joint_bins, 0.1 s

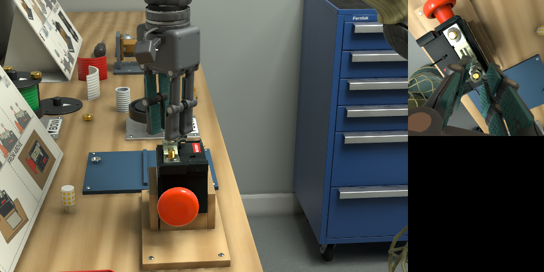R joints 141 13 36 93 -34 -64 20, 767 -45 158, 0 1 -100, 34 -94 -1, 25. Torso joints 524. Camera 1192 809 525, -46 -81 -38, -87 49 0

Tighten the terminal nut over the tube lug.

123 134 137 127 118 122 95 56 127
